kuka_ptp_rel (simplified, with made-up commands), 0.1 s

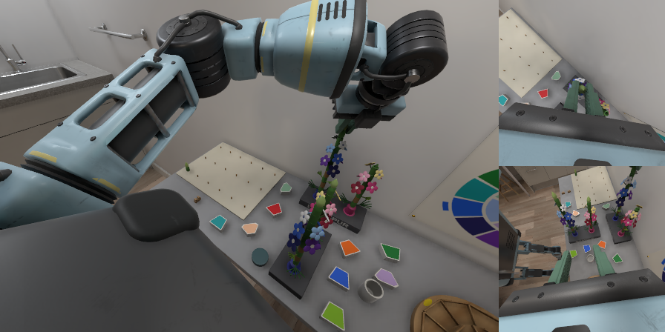R joints 114 43 -60 105 -62 80 -31, 463 -91 329, -8 67 -73, 99 12 0, 42. L joints 138 24 -99 85 -101 96 97, 624 174 283, 39 32 -87, 63 -78 0, 13. Torso joints 397. Base. Head 44 42. Camera 177 58 522, 53 52 -67, 70 -71 0

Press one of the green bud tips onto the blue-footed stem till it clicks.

L: GRIP(0.0)
